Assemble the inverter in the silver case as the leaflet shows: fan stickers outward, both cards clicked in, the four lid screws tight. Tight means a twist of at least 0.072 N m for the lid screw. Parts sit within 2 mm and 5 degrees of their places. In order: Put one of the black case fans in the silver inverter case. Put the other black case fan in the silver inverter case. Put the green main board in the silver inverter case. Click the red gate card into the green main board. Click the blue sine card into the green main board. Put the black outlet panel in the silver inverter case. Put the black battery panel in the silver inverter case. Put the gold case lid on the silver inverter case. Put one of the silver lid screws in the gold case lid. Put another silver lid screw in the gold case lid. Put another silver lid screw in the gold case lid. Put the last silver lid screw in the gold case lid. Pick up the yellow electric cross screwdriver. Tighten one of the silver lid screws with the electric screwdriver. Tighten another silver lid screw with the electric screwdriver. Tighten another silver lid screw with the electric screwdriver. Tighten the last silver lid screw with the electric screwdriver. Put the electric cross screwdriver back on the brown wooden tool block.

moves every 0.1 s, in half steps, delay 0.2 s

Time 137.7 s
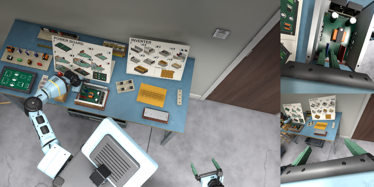C570 R602842278481557580597500523110e594871190 L423926408525597494479499402013e367848352

L500490500
L500492500
hold
hold
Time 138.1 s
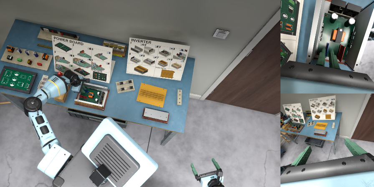C570 R602842278481557580597500523110e594871190 L423925408525597493479499402013e367847352

L500500500500500500487
hold
hold
hold
L500502498
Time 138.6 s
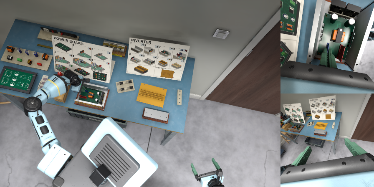C570 R602842278481557580597500523110e594871190 L423925408525597494479499402002e367847352

L500506498
L500510498
L500512498
hold
L498514498
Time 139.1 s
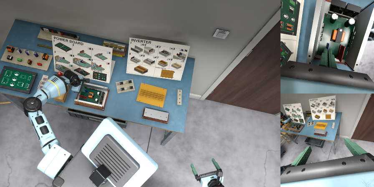C570 R602842278481557580597500523110e594871190 L423925408525597494479499402002e367847352

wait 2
L500508498
L500504498500500502515
L500504498500500502511
L500502500500500500500
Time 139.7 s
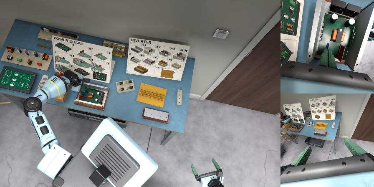C570 R602843278481557580597500523110e594871190 L423925408525597494479499402009e367847352

hold
hold
hold
L500484500
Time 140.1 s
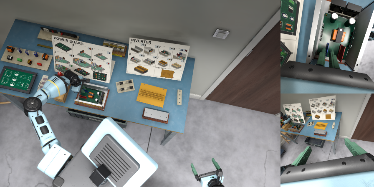C570 R602842278481557580597500523110e594871190 L423925408525597494479499402013e367847352

L500462498
L503436491
L509420480
L518416464
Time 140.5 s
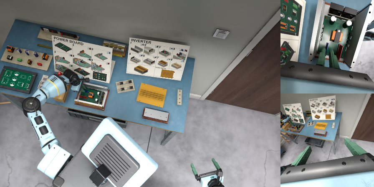C570 R602842278481557580597500523110e594871190 L423917408525597494479499402013e365845351

L526420451
L529422444e481476485
L529422442
L529422442
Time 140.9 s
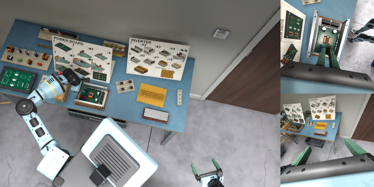C570 R602842278481557580597500523110e594871190 L429899398525597494479500402013e360841347

L531426442
L531422444
L527426447
L525436453
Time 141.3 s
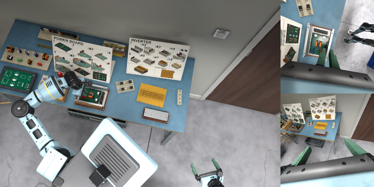C570 R602842278481557580597500523110e593871190 L435882386525597495479500402013e358837345

L520450462
L511474480
hold
L500500500
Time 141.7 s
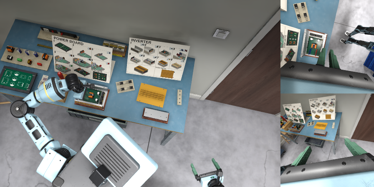C570 R602842278481557580597500523110e593871190 L439871378525597494479500402013e359835346

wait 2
B500501500
B500503499
B499505498
B499507498
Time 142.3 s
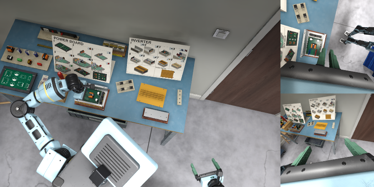C570 R602842278481557580597500523110e593871190 L439871378525597494479499402013e358835346

B499509498
B499511497
B499513496
B499514496
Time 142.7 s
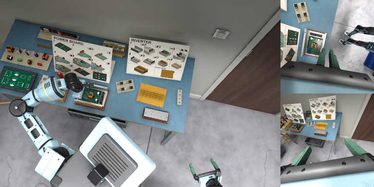C570 R599842279482557580598500522110e589871190 L437871379525597494478499402013e356835348

B498516495
B498518495
B498520494
B498522494
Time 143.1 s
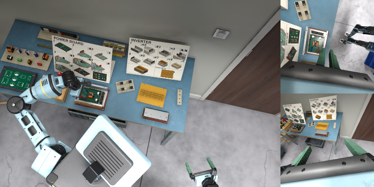C570 R594843280483557580598500521110e582871192 L433871383525597493477499403013e351835353

B498524493
B497525493
B497527492
B497528492
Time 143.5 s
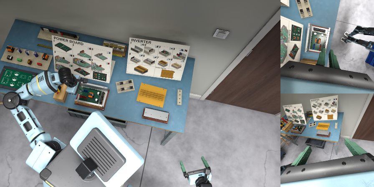C570 R586842281485557581598500519110e572871194 L427871388525597493475499403013e344835360

B497529492
B497531492
B497532491
B497533490
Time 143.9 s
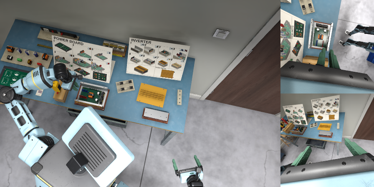C570 R575842284487557581599500516110e559871197 L419871394524597492473499404013e336835368

B497535490
B497536490
B496537489
B496537489
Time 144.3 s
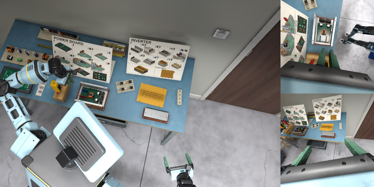C570 R563842287489557581599500514110e544871200 L411871402524597492470499405013e326835379

B496537489
B497538489
B497539489
B496539489
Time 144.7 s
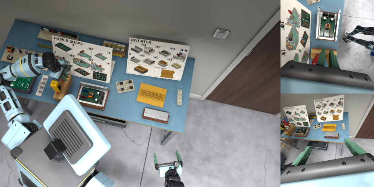C570 R550842291492557582599500510110e528871205 L401871410524597491467499406013e316835391

B496540489
B496541489
B496541489
B496540488
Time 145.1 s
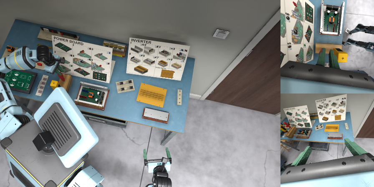C570 R536842295494557582600500507110e511871211 L391871420524597490464499407013e305835404

B496540488
B496540489
B496540489
B496539489
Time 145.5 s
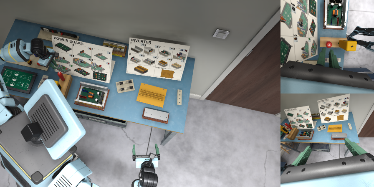C570 R522842301497557582600500503110e494871217 L382871431523597489460499408013e295835417

B497539489
B497539489
B496538489
B496537489
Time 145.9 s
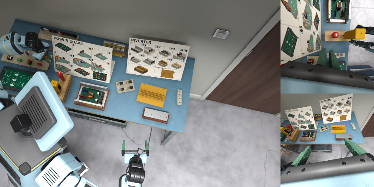C570 R509842307500557582600500500110e478871224 L373871441523597489457499410013e286835430

B497536490
B497535490
B496534490
B496533490
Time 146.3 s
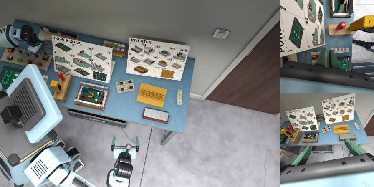C570 R496842312503557582600500497110e463871230 L365871451522597488454499411013e278835443

B497531491
B497530492
B497529492
B498528492
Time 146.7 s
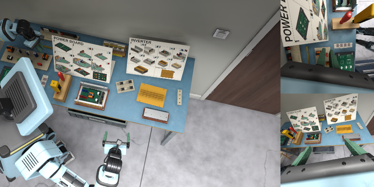C570 R485842317505557582600500494110e450871236 L358871460522597487452499412013e271835454

B498526492
B497525493
B497523494
B498522494
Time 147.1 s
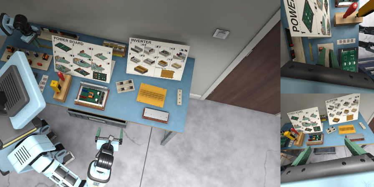C570 R476842322507557582600500491110e439871242 L353871468522597486450499414013e266835464

B498520494
B498518495
B499516495
B499514496
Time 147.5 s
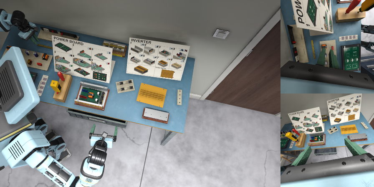C570 R469842326509557582599500489110e431871246 L348871474522597486448499415013e261835471

B499512496
B499510497
B499509498
B499507498
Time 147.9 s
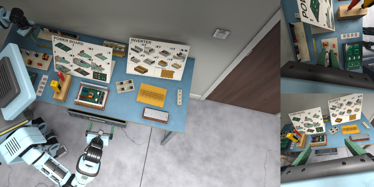C570 R465842329510557581599500488110e426871249 L346871478521597486447499415013e259835476

B499504499
B500502499
hold
hold
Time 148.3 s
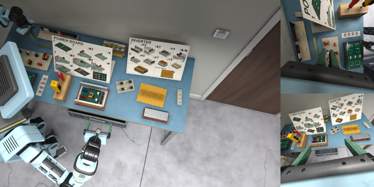C570 R463842330510557581599500488110e424871250 L345871479521597486447499415013e258835477

hold
hold
L502518522497496494515
L506536548494490487500
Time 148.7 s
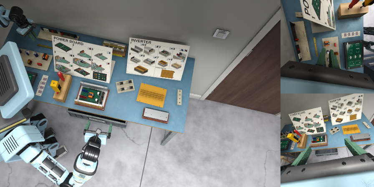C570 R463842330510557581599500488110e424871250 L345871479521597486447499415013e258835477

L507548564489486482500
L508552572488486480500
L508556574490486479500
L509556576492484479500
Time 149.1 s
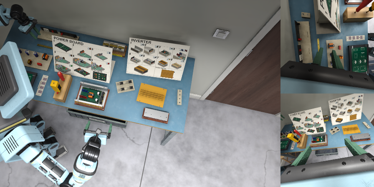C570 R463842330510557581599500488110e424871250 L346881492534592481454499411028e255839477

L509554576492484479500
L511552575492484479500
L509554578492484477500
L509554576494484477500
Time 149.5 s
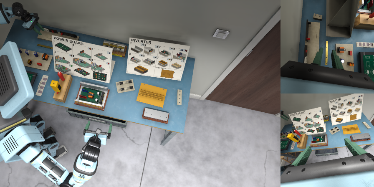C570 R463842329510557581599500488110e424871250 L348893509550584481465500406028e256843477

L508552574494486479500
L508550572494486479500
L508540558497488482500
L505530542498490488500
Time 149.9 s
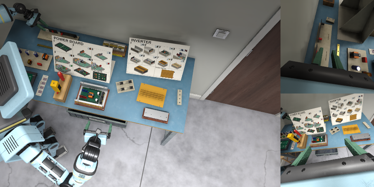C570 R463842330510557581599500488110e424871250 L350904525565574483475500403028e262848479

L504514522
L503504506500498498500
hold
hold
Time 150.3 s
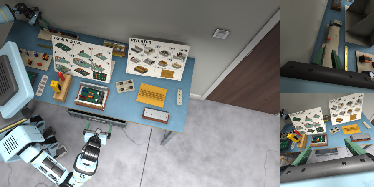C570 R463842330510557581599500488110e424871250 L350908531570570485479500402028e266851480

hold
L504524499500500500505
L508548499e521512505
L508554499
L504542501
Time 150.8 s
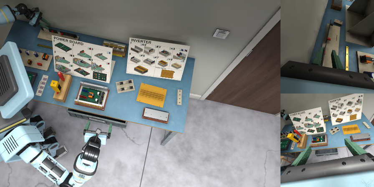C570 R463842330510557581599500488110e424871250 L351915530570570485479500402033e268852480

L500532500
L500520500
hold
hold
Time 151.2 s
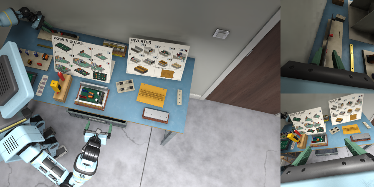C570 R463842330510557581599500488110e424871250 L352921530570569485479500402033e271855480

L500500500
hold
L500500500500500500467
L500500500
hold
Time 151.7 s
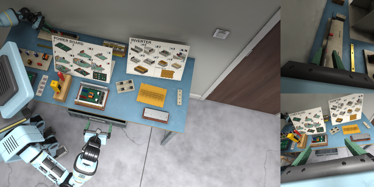C570 R463842330510557581599500488110e424871250 L352921530570569485479500402026e271856480

hold
L499500496500502500500
hold
hold
hold
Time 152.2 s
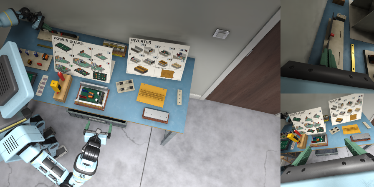C570 R463842330510557581599500488110e424871250 L352921531571569486479501402002e271855480

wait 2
L499498496
L499488496
L499470496
L499442494
L498420488498504500500
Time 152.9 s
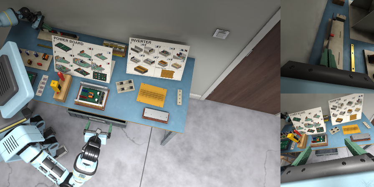C570 R463842330510557581599500488110e424871250 L352917530570570485479500402002e269854480

L495410470500508500500
L493412448500514500500
L491418433498520500500
L489420425498524500500
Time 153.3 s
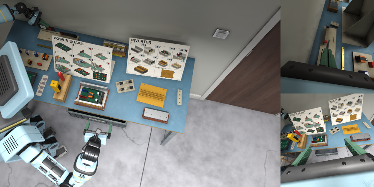C570 R463842330510557581599500488110e424871250 L351900524569570481474501404002e261847479

L489424421500524500500
L488424419500524500500
L488424419498524498500
L488424419498524498500
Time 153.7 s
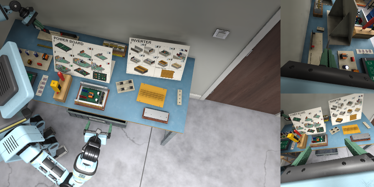C570 R463842330510557581599500488110e424871250 L349883507565570470458501409002e253843476

L490424418498526500500
L496426416500526500500
L513442411500526500500
L533462409498526500500e527486514
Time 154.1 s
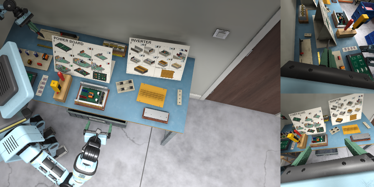C570 R463842330510557581599500488110e424871250 L347867489559570459442501419002e249841474

L554480410498526500500e544482519
L563494414500524500500
L567500414500524500500
L565500416498522500500
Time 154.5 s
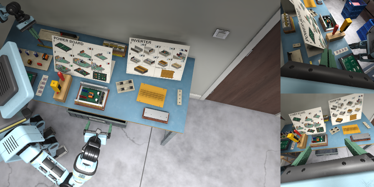C570 R463842330510557581599500488110e424871250 L357862470549570448427500431002e257838477

L567498416498522498500
L565500418500522498500e577484513
L565500418500522500500
L565500418500524500500
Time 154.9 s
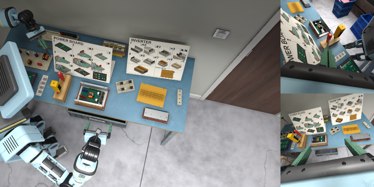C570 R463842330510557581599500488110e424871250 L374862449538569439415500447002e274836481

L567500418500524500500
L565500416500522500500
L565500416500522498500e599488485
L565498418500522498500
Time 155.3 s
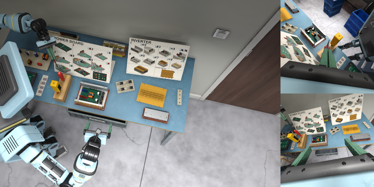C570 R463842330510557581599500488110e424871250 L387862433528570434408499461002e296834481

L565498418500522500500
L566502420500522500500
L565502418500522498500
L564508420500522498500e599498447
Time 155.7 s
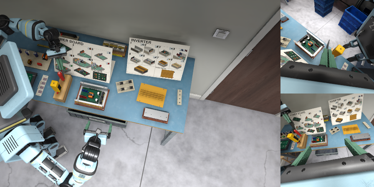C570 R463842330510557581599500488110e424871250 L401862415516569430403499478002e319833475

L552534434500526500500
L536564451502528500500
L518590475500526500500
L503600493500522498500
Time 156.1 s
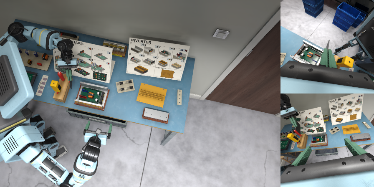C570 R463843329510557581599500488110e424871250 L413869400502570428400500497002e338836464

L494604501500522498500
L494602503500522500500
L498584500500518500500e519538479
L498564500502514500500
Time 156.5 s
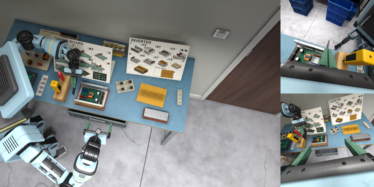C570 R463842330510557581599500488110e424871250 L413892399490569428401500515002e344850459

L498532500
hold
hold
hold
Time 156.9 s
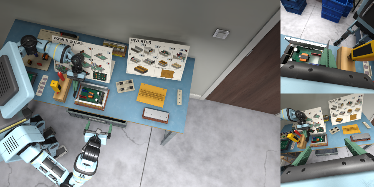C570 R463842330510557581599500488110e424871250 L412900399485570430402500521002e346853457

hold
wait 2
L506512499
L510522498
L506518499
